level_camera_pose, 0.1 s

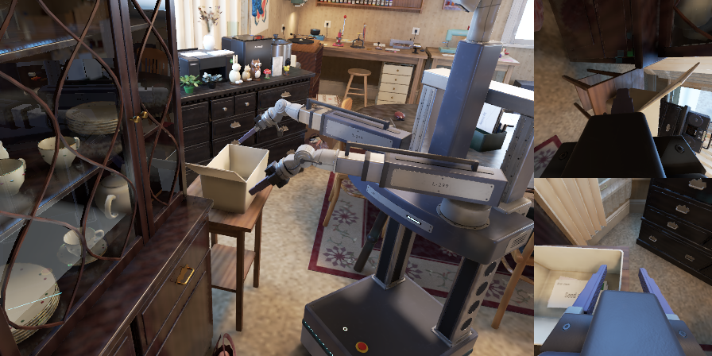R -73 686 1617, -71 68 15, 28 8 96, 59. L -18 689 1150, -68 70 20, -67 -71 20, 0. Camera 885, 2 48 88, 100 -5 0
R482671654429568515528508596059 L495672538432570520433429520000

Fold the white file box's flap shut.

R482673654429568515528508596059 L495674538432570520433429520000
